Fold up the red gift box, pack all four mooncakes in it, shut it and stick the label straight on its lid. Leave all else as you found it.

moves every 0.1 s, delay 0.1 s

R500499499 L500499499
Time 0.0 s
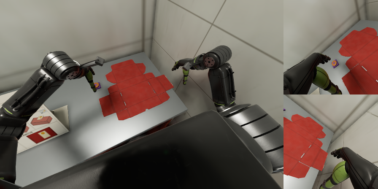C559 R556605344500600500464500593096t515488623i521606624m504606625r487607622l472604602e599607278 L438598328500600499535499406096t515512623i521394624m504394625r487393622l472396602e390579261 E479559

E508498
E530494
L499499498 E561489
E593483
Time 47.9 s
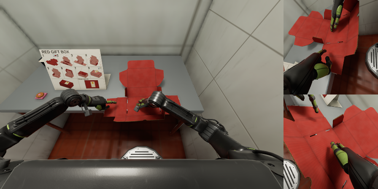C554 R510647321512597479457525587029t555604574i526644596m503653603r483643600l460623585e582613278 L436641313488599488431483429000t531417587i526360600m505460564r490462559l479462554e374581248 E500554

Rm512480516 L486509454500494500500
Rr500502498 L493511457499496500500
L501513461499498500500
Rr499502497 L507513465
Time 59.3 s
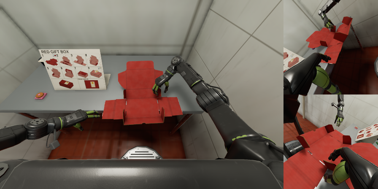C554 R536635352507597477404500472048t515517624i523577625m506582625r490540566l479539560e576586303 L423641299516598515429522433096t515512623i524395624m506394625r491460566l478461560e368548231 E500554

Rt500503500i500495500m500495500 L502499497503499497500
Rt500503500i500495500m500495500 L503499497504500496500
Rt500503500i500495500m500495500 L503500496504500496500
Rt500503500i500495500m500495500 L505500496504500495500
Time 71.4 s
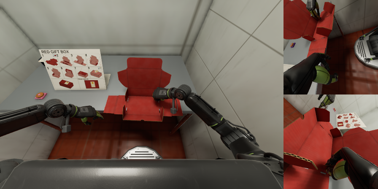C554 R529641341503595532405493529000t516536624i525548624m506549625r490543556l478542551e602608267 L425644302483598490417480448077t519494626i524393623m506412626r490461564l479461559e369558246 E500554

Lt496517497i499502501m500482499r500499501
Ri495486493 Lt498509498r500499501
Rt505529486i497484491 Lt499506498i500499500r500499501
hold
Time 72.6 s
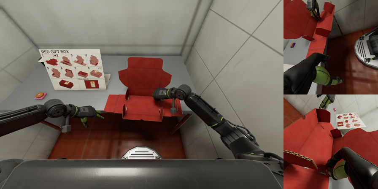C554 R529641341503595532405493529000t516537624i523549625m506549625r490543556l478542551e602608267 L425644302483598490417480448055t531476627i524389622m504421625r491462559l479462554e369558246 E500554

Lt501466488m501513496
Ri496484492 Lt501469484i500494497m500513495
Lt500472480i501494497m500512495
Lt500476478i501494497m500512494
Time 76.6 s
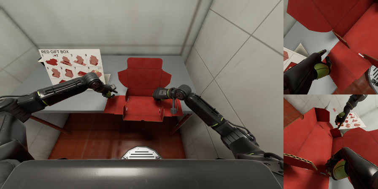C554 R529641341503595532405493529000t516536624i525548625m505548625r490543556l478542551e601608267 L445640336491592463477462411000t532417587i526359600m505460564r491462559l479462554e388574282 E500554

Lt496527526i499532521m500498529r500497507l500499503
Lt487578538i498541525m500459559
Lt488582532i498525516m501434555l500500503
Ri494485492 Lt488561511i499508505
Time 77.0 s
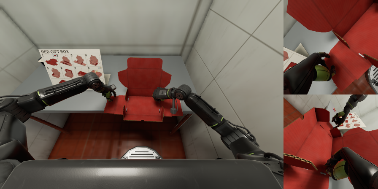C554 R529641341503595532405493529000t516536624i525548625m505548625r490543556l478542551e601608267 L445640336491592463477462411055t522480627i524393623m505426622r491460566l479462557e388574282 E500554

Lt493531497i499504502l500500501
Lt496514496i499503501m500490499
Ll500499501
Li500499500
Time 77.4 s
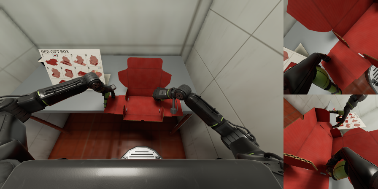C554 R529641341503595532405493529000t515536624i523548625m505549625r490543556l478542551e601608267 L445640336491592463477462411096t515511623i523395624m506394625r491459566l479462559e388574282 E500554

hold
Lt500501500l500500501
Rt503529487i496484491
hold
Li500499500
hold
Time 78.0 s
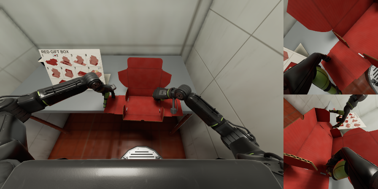C554 R529641341503595532405493529000t515536624i522548624m505548625r490543556l478542551e601608267 L445640336491592463477462411096t515512623i524394624m506394625r491459566l479461560e388574282 E500554

hold
hold
Le503513497
Le506525493
Le508528492
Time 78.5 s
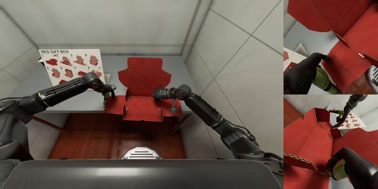C554 R529641341503595532405493529000t515536624i522548624m505548625r490543556l478542551e601608267 L445640336491592463477462411096t515512623i523395625m506394625r491459566l479461560e389579280 E500554

Le509527492
Le512529492
Le514529492
L501500498e516528492
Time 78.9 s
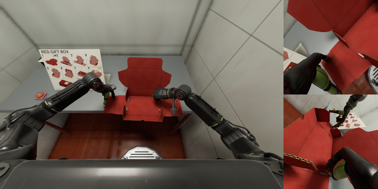C554 R529641341503595532405493529000t515536624i522548624m505548625r490543556l478542551e601608267 L445640336491592463477462410096t515512623i523395625m506394625r491459566l479461560e393592276 E500554

L501500498499500500500e518528492
Le521528493
L500499499e524528493
Le526527493
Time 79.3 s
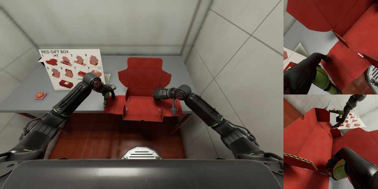C554 R529641341503595532405493529000t515536624i522548624m505548625r490543556l478542551e601608267 L445640336491592462477461411096t515512623i523395625m506394625r491459566l479461560e402604273 E500554

Le528525494
L501500499e531523495
Le533521495
Le535519496
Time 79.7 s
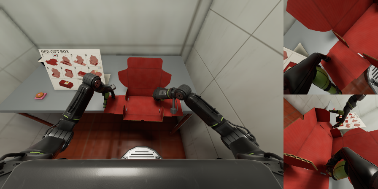C554 R529641341503595532405493529000t515536624i522548624m505548625r490543556l478542551e601608267 L445640336491592463477462411096t515512623i523395625m506394625r491459566l479461560e415614270 E500554

Rt502529487i496485492 L500499498e533515497
Le520508499
L501499499
hold
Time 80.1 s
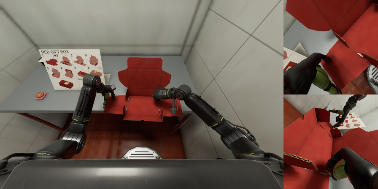C554 R529641341503595532405493529000t515536624i523548624m505548625r490543556l478542551e601608267 L445640336491592463477462411096t515512623i523395625m506394625r491459566l479461560e424619269 E500554

hold
L499506499
L499512496501499500500
L499510492501498500500
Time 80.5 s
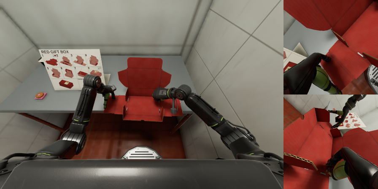C554 R529641341503595532405493529000t515536624i523548624m505548624r490543556l478542551e601608267 L445642336491593464477463410096t515512623i523395625m506394625r491459566l479461560e424620267 E500554

L499508487499497500500
L500507486498496500500
L500507487m501504502
L499507490m501508503
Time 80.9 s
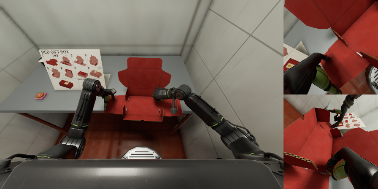C554 R529641341503595532405493529000t515536624i523548624m505548625r490543556l478542551e601608267 L445643333493594467481466408096t515512623i523395625m506388623r491459566l479461560e423621263 E500554

L499507493495499501500m501509504
Lm501511504
Lm500513504
Lm500514504
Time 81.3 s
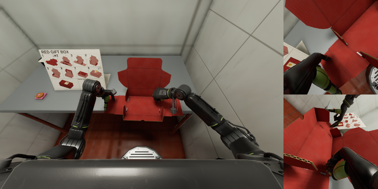C554 R529641341503595532405493529000t515536624i523548624m505548625r490543556l478542551e601608267 L445642333492594468482467407096t515512623i523395625m506387624r491459566l479461560e423621263 E500554

L499507493m500515504
L499506492m500512503
L499505493495500500500m500507502
L498504494m499502501
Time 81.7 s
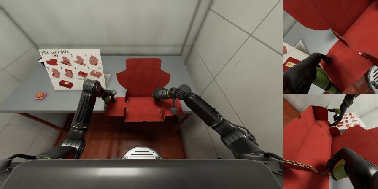C554 R529641341503595532405493529000t514536624i523548624m505549625r490543556l478542551e601608267 L446643332492594466482465408096t515512623i523395625m507400626r491459566l479461560e423622262 E500554

Lm499500501
Lm499499501
L499504495m499498501
Lm499497500
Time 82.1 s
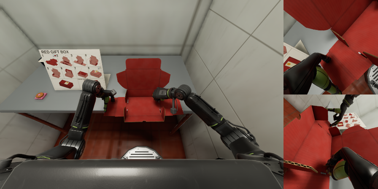C554 R529641341503595532405493529000t514536624i523548624m505549625r490543556l478542551e601608267 L445643331492594466481465408096t515512623i523395625m507399627r491459566l479461560e423622262 E500554

Lm499496500
L498505496m499496500
R500500499500501501500 Lm499495500
R499503497502507501500 Lm499495500
R497506495505513502500 Lm499494500
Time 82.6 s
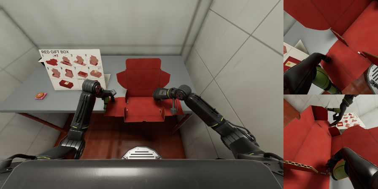C554 R529641341504594533406492533000t514536624i523547624m505549625r490543556l478542551e601609265 L445643331492594465481465408096t515512623i523395625m507398626r491459566l479461560e423622262 E500554

R495506495506516502500
R493505497506517502500 Lm499493499
R492505500505515501500t505529487i496487493m499483490 Lm499492499
R492505502504513501500
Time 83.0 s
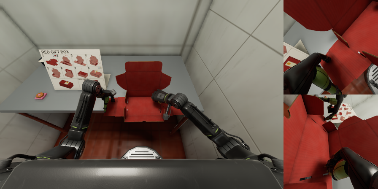C554 R526643341510591540416486552000t513536624i523547624m506550625r490543556l478542551e595616258 L445643331492593465481465408096t515512623i523395625m507397625r491459566l479461560e423622262 E500554

R495505502503510501500 L499505498m498492499
R498505501 Lm498491499
R500504501500502500500
R500503501 Lm498491499
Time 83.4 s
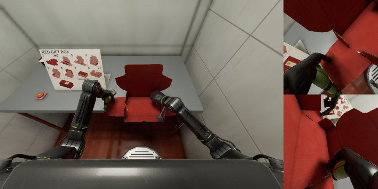C554 R525644341513590542421483559000t513536624i522547624m506550625r490543556l478542551e590620255 L445643331492593465481465408096t515512623i523395625m506396625r491459566l479461560e423622262 E500554

Lm498491499
Lm498490499
hold
R501504501 L499501499
R501505501 L499497499m498489499
R501505501499501500500 L499488499499500500500m499491499
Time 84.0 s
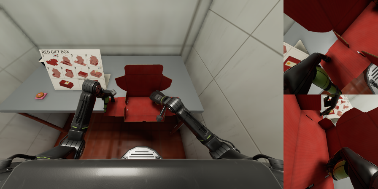C554 R525645341513590542421483559000t513536624i522547624m506549625r490543556l478542551e590620255 L445642330492593465481464409096t515512623i523395625m506391625r491459566l479461560e423622263 E500554

R501505500 L499481498500501499500
L497484492504503496500m501506501
L496494486509506494500m501508501
Rt506529487 L494502481512507493500m501507501
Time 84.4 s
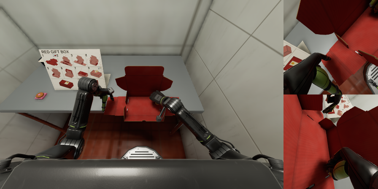C554 R525645341514589543421484560000t513536624i522547624m506549624r490543555l478542551e590620254 L445636328495595469477469408096t515512623i523395625m505388625r491459566l479461560e421622258 E500554

L493506480513508492500
L493507480514509492500
L493507480514509492500
L493507479513508492500
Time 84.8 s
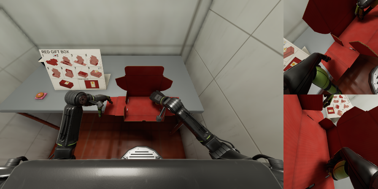C554 R525645341514589543421484560000t513536624i522547624m506549624r490543555l478542551e590620255 L442639320504599489462492408096t515512623i523395625m506393625r491459566l479461560e417624237 E500554

L493508480513508492500
L493508480514508492500
L494508480514508492500
L494508480513509492500
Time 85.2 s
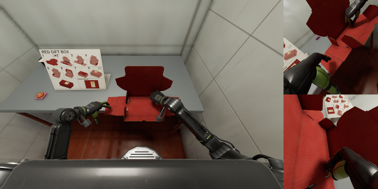C554 R525645341514589543421484560000t513536624i522547624m506549624r490543555l478542551e590620255 L439642312516598509451516414096t515512623i523395625m506393625r491459566l479461560e416621215 E500554

L493509481513509492500e505490466
Rt507530487m498483490 L492509481514508493500
L493509481514508493500
L494509481513509492500
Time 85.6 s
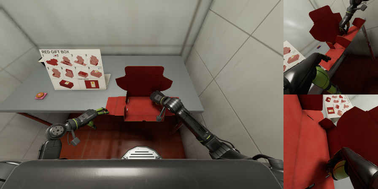C554 R526645342514589543421484560000t513536624i522547624m506549624r490543555l478542551e590620255 L437646304530592526444539427096t515512623i523395625m506393625r491459566l479461560e419617202 E500554

L494509482513509492500
L494509483514508492500
L495511484514506492500
L499517490513501492500
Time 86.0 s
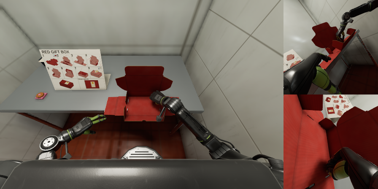C554 R526645342514589543421484560000t513536624i522547624m506549624r490543555l478542551e590620255 L434650296545580540442560444096t515512623i523395625m506393625r491459566l479461560e423617198 E500554

L502524496512496491500e517508504
L504528500511493490500e512507506
L505530502511492490500e509507508
L505530503511491491500e508508512
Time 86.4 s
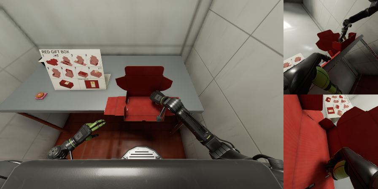C554 R526645342514589543421484560000t513536624i522547624m506549624r490543555l478542551e590620255 L434660295552564557456577454096t515512623i523395625m506393625r491459566l479461560e430620201 E500554

L505530503511490491500e511510518
L507524508509491492500
Rt508530486i497488494m498483489 L508517515507493495500
L509510522504495497500
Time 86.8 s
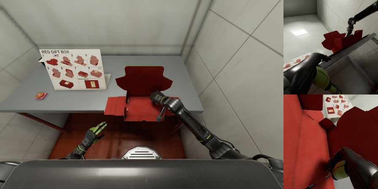C554 R526645342514589543421484560000t513536624i522547624m506549624r490543555l478542551e590620255 L437671299550547573473588462096t515512623i523395625m506393625r491459566l479461560e435625211 E500554

Ri497490495 L510503527502497498500
Ri495494498 L509494525501498500500
L507487520500499500500
Rt508530486i495492496 L505476512497501500500
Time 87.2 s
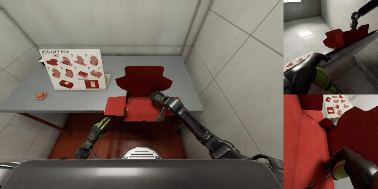C554 R525645342514589543421484560000t514536624i524547625m506549624r490543556l478542551e590620255 L440671309548543577477590464096t515512623i523395625m506393625r491459566l479461560e438627216 E500554

Ri496488493m498482489 L502465506494504500500e491493478
L504460503491506500500e477489474
L508460504489508498500e472487479
L514462504487508496500e473487485
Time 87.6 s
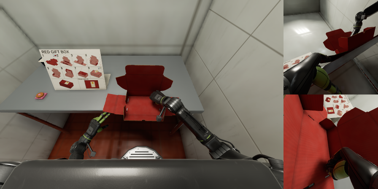C554 R526645342514589543421484560000t514536624i522547624m506549624r490543556l478542551e590620255 L443656312553551568475586456096t515512623i523395625m506394626r491459566l479461560e430623207 E500554

L518465504486507495500m501499499e473488489
L522468503486505494500e474488492
L525471502486503493500
L528476500488501492500i502496498
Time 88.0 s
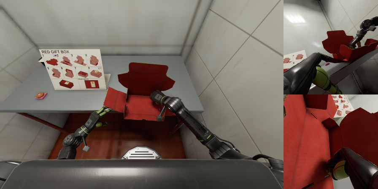C554 R526645342514589543422483560000t514536624i522547624m506549624r490543556l478542551e590620255 L451642312563559550477577440096t515512623i523397625m507394625r491459566l479461560e419618203 E500554

L531481499490499491500i502495498
L532485499491497491500
L532488499493496491500i502494498
L531493499494495491500i502493497e508502496
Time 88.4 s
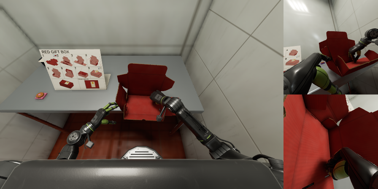C554 R526645342514589542422484560000t514536624i522547624m506549624r490543556l478542551e590620255 L465634311570557543488569428096t515512623i523397625m507394625r491459566l479461560e417616202 E500554

L530497500495493490500e516505495
L524499501497493492500e521506494
L518501501498495495500e520504496
L511502501499498498500e511502498
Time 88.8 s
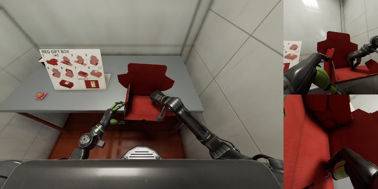C554 R526644342514589543422484560000t514536624i522547624m506549624r490543556l478542551e590620255 L476632311573550547505564424096t515512623i523394624m507394625r491459566l479461560e425618199 E500554

Le502501501
Li502497499
hold
Lt500495501i501506500m500507500
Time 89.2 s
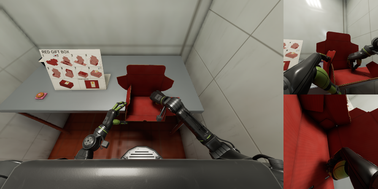C554 R526645342514589542422484560000t514536624i522548624m506549624r490543556l478542551e590620255 L477633311573549548507564423096t515512623i524393624m507394625r491459566l479461560e426618199 E500554

L502500503t500488502i500514502m500513501
L503500505501501501500t500487501i500517502m500513501
R500505499 L503500506t499500500i500516501m500512500
L503501507500502502500t500504500i500516501m500511500
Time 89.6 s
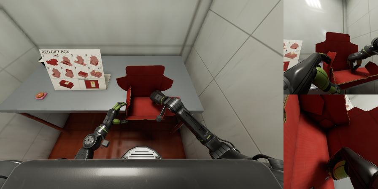C554 R526645342514590542421484560000t514536624i522548624m506549624r490543556l478542551e590620255 L478632312573548548507565424082t515502624i523403625m507406626r491459566l479461560e427619200 E500554

R500506499t509530486i497488494m498483490 L504501507500502502500t500493501i500505501m499501500
L503502506t501475501i500507501m499505499r499500498l500499498
L503501505500501502500t501462499i499512501m499510499r499500497l501500497
L503500506501501502500t502465496i499515500m500513498r500500497l501500497
